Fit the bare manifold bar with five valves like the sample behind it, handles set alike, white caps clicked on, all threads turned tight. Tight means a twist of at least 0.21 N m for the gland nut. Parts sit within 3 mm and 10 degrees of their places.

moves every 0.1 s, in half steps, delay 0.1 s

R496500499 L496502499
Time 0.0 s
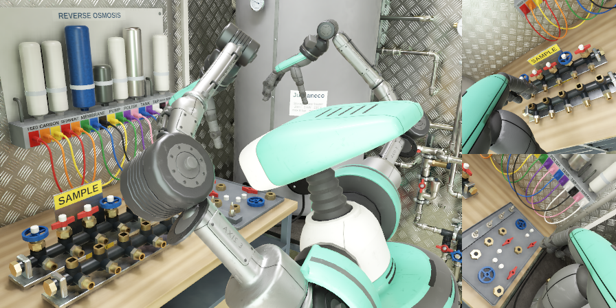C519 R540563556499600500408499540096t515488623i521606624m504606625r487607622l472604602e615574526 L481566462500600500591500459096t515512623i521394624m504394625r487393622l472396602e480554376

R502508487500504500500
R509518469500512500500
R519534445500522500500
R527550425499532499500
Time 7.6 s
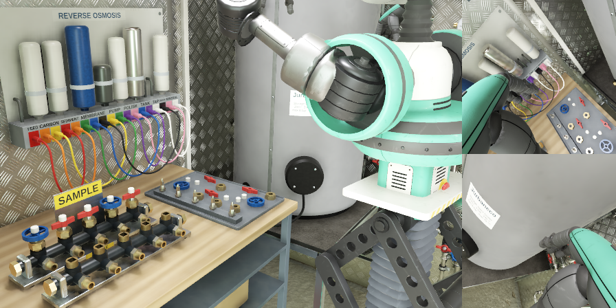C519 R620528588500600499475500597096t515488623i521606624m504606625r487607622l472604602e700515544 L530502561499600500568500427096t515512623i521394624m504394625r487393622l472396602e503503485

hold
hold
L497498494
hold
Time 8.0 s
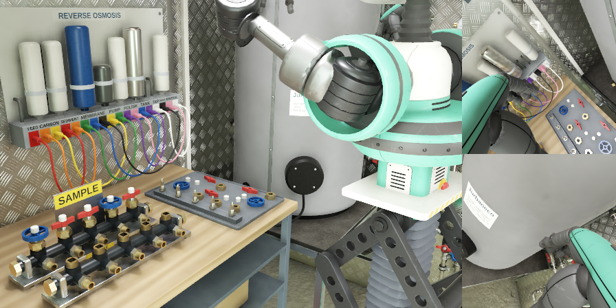C519 R619528587500600500475500597096t515488623i521606624m504606625r487607622l472604602e702515545 L529502560500600500568500426096t515512623i521394624m504394625r487393622l472396602e504503487

hold
hold
hold
hold
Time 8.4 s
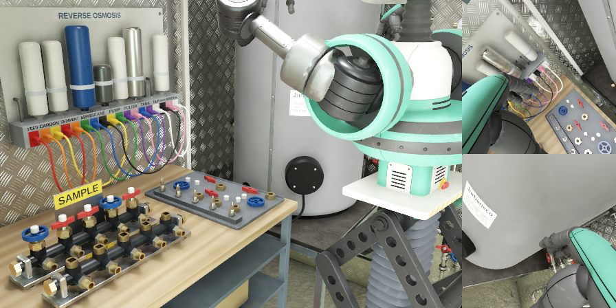C519 R620528588500600500475500597096t515488623i521606624m504606625r487607622l472604602e702515545 L530502562500600500568500426096t515512623i521394624m504394625r487393622l472396602e504503487

hold
Li499500500m500509500r500502501
L501500501i497500500m500530494r500525500l501510505
Li495500500m501552474r501555484l504540505
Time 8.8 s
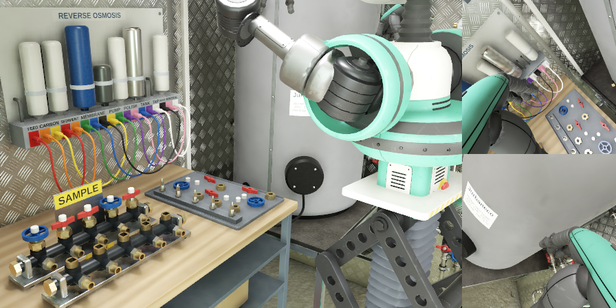C519 R620528588500600500475500597096t515488623i521606624m504606625r487607622l472604602e702515545 L530502561500600500568500426096t515512623i520394624m504400625r488395622l472396602e504503487

Lm502549454r502558458l507562483
Li497500500m502528458r502536447l506550456
Lm501508477r501511464l503522457
Lm500501493r501501486l500501478
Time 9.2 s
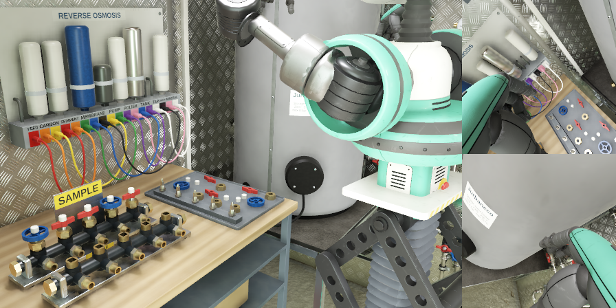C519 R620528588500600500475500597096t515488623i521606624m504606625r487607622l472604602e702515545 L530502561500600500568500426072t515512623i516395624m506456578r490460574l479462575e504503487

Lr500499497l500499494
L500504500t500497501i500507502r500500498l500499496
L497524497t500492501i500513501e487504487
L494550494500498500500t500489501i500515501e475508474
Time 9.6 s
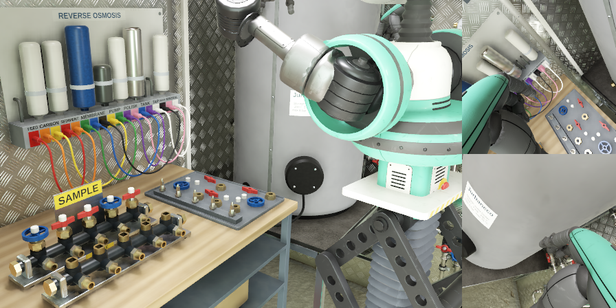C519 R620528588500600500475500597096t515488623i521606624m504606625r487607622l472604602e702515545 L530503561500600500568500426068t515511624i515399625m506456575r490460566l478461561e504503487

L492580489t500488501i500511500e465508459
L489604486500496500500t500488500i500511500e461506446
L486624483t500489500i500512500e459512442
L486632483499496499500t500490500i500511500e462530459
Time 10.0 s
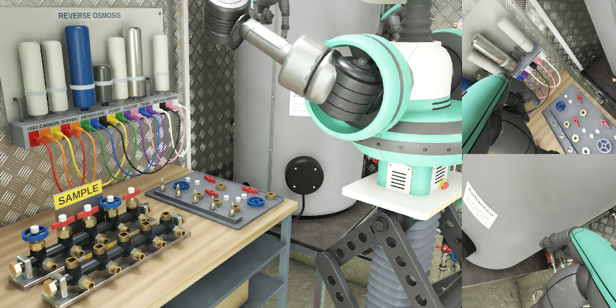C519 R620528588500600500475500597096t515488623i521606624m504606625r487607622l472604602e702515545 L528521559499600500569501428044t515495625i515417626m506456575r490460566l478461560e498504480

L487636484499496499500t500489500i500512500e463548471
L487636484500496500500t500490500i500510500
L486636486500496500500t500491500i500506500
L487634484500496500500t500490500i500503500
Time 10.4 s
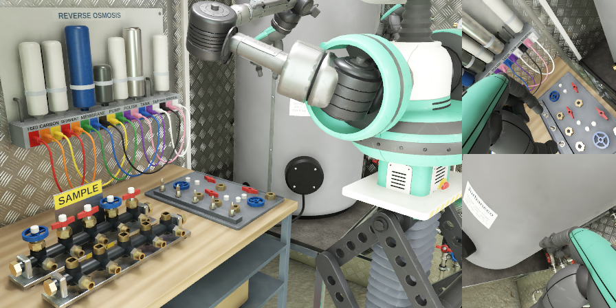C519 R620528588500600500475500597096t515488623i521606624m504606625r487607622l472604602e702515545 L526545556500600500571500429026t515484625i515429626m506456575r490460566l478461560e490513473

L487634484500496500500t501494499i501510498m500500499l501500499e479556484
L487636484500496500500t502475492i504528490m500500497r500499498l501500498e482560484
L487636484500496500500t500499500i500501500m501500500r500499500l501500500e486568489
L486636483500496500500t499504502i498489503m500500501r500500501l500500501e490570490
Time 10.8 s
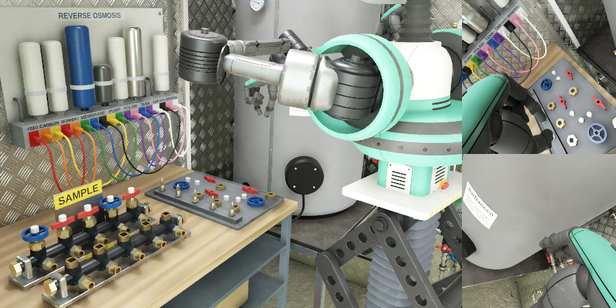C519 R620528588500600500475500597096t515488623i521606624m504606625r487607622l472604602e702515545 L523576553500600500573500431000t516464621i518450621m506456573r490460565l479461559e486525470

L487634484500496500500e493562490
L487636484500496500500e496564490
L487634484500496500500t500501500e500560494
L487632484500496500500e504558496
